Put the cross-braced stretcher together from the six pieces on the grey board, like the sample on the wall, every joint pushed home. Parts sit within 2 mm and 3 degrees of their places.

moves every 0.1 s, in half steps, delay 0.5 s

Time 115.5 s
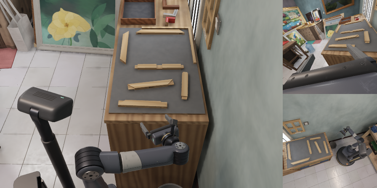C546 R512752454461525588592502540110e453723384

hold
R499496498
R499486498e500486500
R500472500e500470500
R500460500e500460500
R499452498e500458500
R501446497e498458501
R501452497e500460500
R500460500e500460500
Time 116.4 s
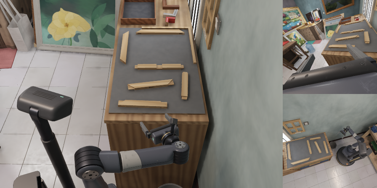C546 R512749454461525588592502540110e453720384

R500462500e500460500
R499460498e500460500
R499460498e500460500
R499458498e500460500
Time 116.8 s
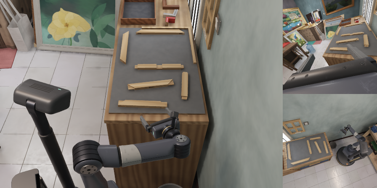C546 R512738454461526588592502540110e452711384

R500462500e500460500
R500460500e500460500
R499460498e500460500
R501462497e500460500
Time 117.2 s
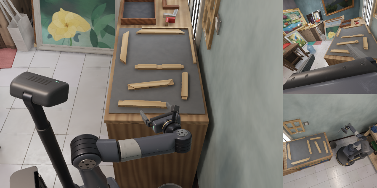C546 R512729454461526588592502540110e452702384

R501468497e503460501
R500482500e503470501
hold
R499498498
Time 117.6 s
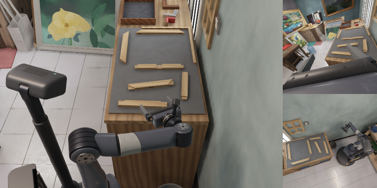C546 R512721454461526588592502540110e452693384

hold
hold
hold
R519498483496508500500
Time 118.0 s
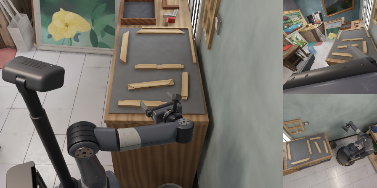C546 R512716454461526588592502540110e453687384

R537500466493518499500
R549500452490526498500
R556498443487530499500
R556498434487532499500
R553500431487532501500
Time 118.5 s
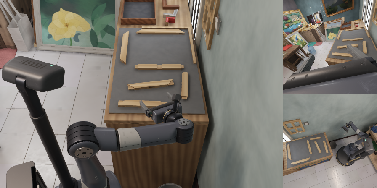C546 R512716454462526589592502539110e453687384

R549498428487534501500
R546496427487534501500
R543496424487534501500
R540498423487532501500
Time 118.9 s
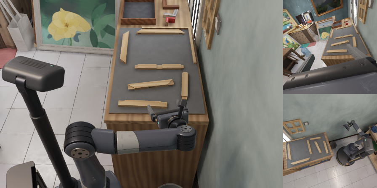C546 R523716442480534592598504520110e450687383

R534496419487534501500
R530494419489534500500
R525494417490534502500
R524496415490534502500
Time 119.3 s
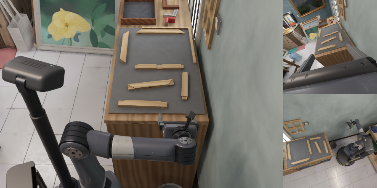C546 R534716426503542591600506494110e447687384

R518494413490534502500
R512492414490534502500
R507492416491534504500
R503492413491536504500
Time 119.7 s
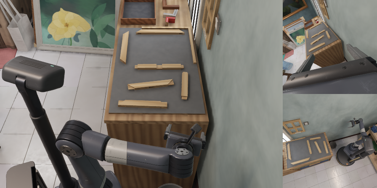C546 R541715408525550583595505468110e445687386

R501492412491534504500
R495492415491534504500
R491492421492532501500
R488490429492528501500
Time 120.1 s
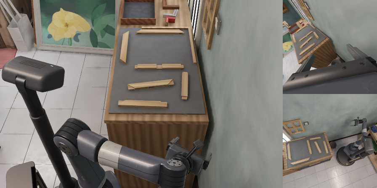C546 R544713389544556570583504445110e444688388

R489492441495524502500
R491496456496520502500
R496498476
R499498492498504501500
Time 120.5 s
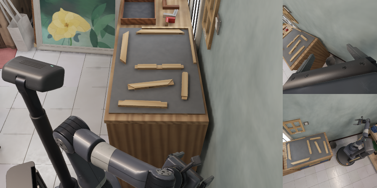C546 R543712369558562553566502425110e443688391

hold
hold
hold
B498503499
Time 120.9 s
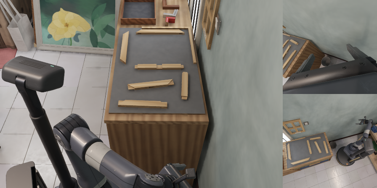C546 R541710358566564540552500415110e443688392

B494510498
B490517497
B486524495
B482530494
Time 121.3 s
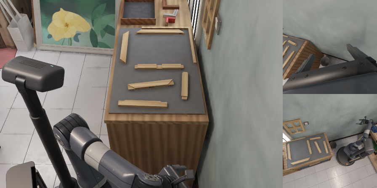C546 R541710357566564539552500414110e442688392

B478535493
B475541491
B472546490
B471550490
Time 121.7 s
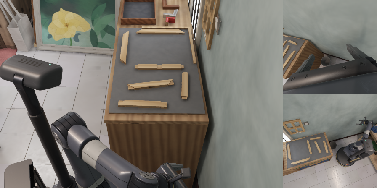C546 R536710361566564539551500414110e436688398

B468553489
B467556488
B465558488
B465559488
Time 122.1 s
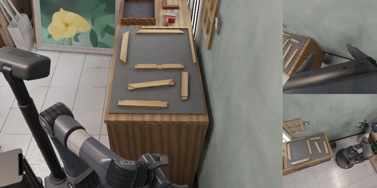C546 R521710370567564537549500413110e421688411

B464560487
B465559487
B465558488
B466557489
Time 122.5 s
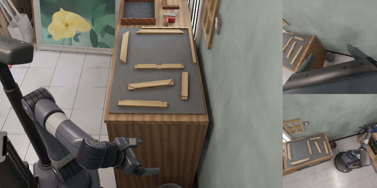C546 R499710386568564535546500411110e400688430

B468553489
B471549490
B473545491
B476540491
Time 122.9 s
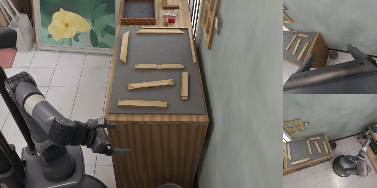C546 R476710403569564532543500409110e379688451

B479534492
B482529494
B486523496
B491516497
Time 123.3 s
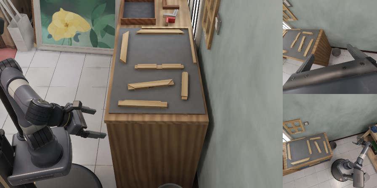C546 R454710421571564530539500408110e361688470

B495509498
B498504499
B501505499
B502512498
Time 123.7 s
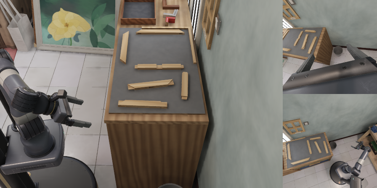C546 R443710430571564528538500407110e351688481

B503521497
B503529495
B505535494
B506541493
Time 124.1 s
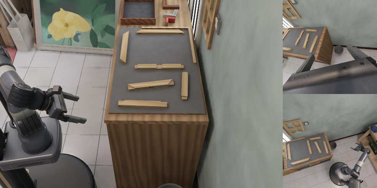C546 R441710432571564528537500407110e349688484

B506547493
B507553491
B508557490
B509561490
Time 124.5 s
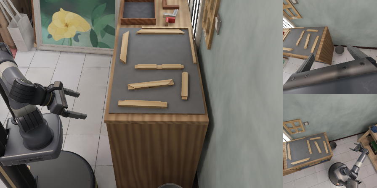C546 R440710443572564527536500407110e349688495

B509565490
B509568489
B509569488
B509568489
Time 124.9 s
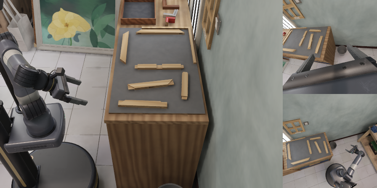C546 R439710461572564526534500406110e349688518

B510569489
B510569489
B509567489
B509565489
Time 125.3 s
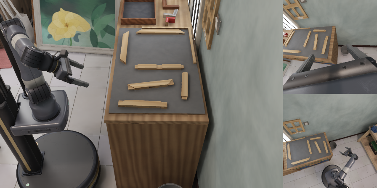C546 R437710487573564523531500405110e350688548

B509562490
B508558490
B507553491
B506548492
